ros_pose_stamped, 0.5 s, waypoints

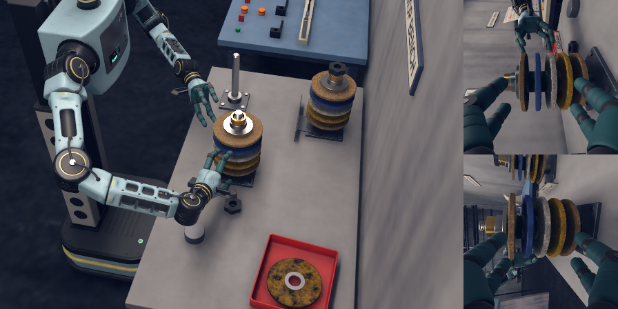R 505 -255 153, 22 94 -25, 6 -27 -96, 80, tips 19 -48 131, 19 48 131, -19 48 131, -19 -47 131. L 413 -30 156, 56 -82 -6, -3 5 -100, 79, tips 19 48 131, 19 -47 131, -19 -47 131, -19 48 131. Base. Camera 702 -1256 1291, -12 68 -73, 98 19 2
right_pose: {position: {x: 0.5047, y: -0.2550, z: 0.1531}, orientation: {x: -0.790, y: 0.042, z: -0.106, w: 0.603}}
right_gripper: {position: 0.0796}
right_thumb: {thumb_x: 0.0189, thumb_y: -0.0480, thumb_z: 0.1315}
right_index: {index_x: 0.0186, index_y: 0.0478, index_z: 0.1310}
right_middle: {middle_x: -0.0186, middle_y: 0.0478, middle_z: 0.1311}
right_ring: {ring_x: -0.0186, ring_y: -0.0474, ring_z: 0.1311}
left_pose: {position: {x: 0.4134, y: -0.0302, z: 0.1556}, orientation: {x: -0.215, y: 0.696, z: -0.655, w: 0.202}}
left_gripper: {position: 0.0792}
left_thumb: {thumb_x: 0.0189, thumb_y: 0.0479, thumb_z: 0.1313}
left_index: {index_x: 0.0186, index_y: -0.0475, index_z: 0.1315}
left_middle: {middle_x: -0.0186, middle_y: -0.0474, middle_z: 0.1312}
left_ring: {ring_x: -0.0186, ring_y: 0.0477, ring_z: 0.1309}
base: {forward: 0.0000, left: 0.0000, turn_left: 0.000}

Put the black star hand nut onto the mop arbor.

right_pose: {position: {x: 0.5309, y: -0.2844, z: 0.1371}, orientation: {x: -0.880, y: -0.084, z: -0.079, w: 0.461}}
right_gripper: {position: 0.0805}
right_index: {index_x: 0.0186, index_y: 0.0475, index_z: 0.1310}
right_middle: {middle_x: -0.0186, middle_y: 0.0471, middle_z: 0.1311}
right_ring: {ring_x: -0.0186, ring_y: -0.0479, ring_z: 0.1310}
left_pose: {position: {x: 0.4091, y: -0.0289, z: 0.1558}, orientation: {x: -0.208, y: 0.695, z: -0.659, w: 0.200}}
left_gripper: {position: 0.0789}
left_thumb: {thumb_x: 0.0190, thumb_y: 0.0478, thumb_z: 0.1314}
left_index: {index_x: 0.0186, index_y: -0.0474, index_z: 0.1314}
left_middle: {middle_x: -0.0186, middle_y: -0.0476, middle_z: 0.1311}
left_ring: {ring_x: -0.0186, ring_y: 0.0481, ring_z: 0.1308}
base: {forward: 0.0001, left: -0.0001, turn_left: 0.000}
